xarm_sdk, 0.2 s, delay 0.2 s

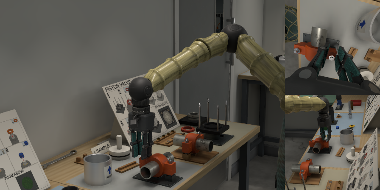R 673 -167 99, 0 1 -100, 94 -33 0, 27. Camera 169 1319 683, 31 -92 -23, -95 -31 -2
arm.set_servo_cartesian([673.2, -166.7, 99.0, -179.8, -0.4, 70.5])
arm.set_gripper_position(206)

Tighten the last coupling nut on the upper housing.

arm.set_servo_cartesian([672.2, -166.6, 97.9, -179.9, -0.3, 74.1])
arm.set_gripper_position(0)
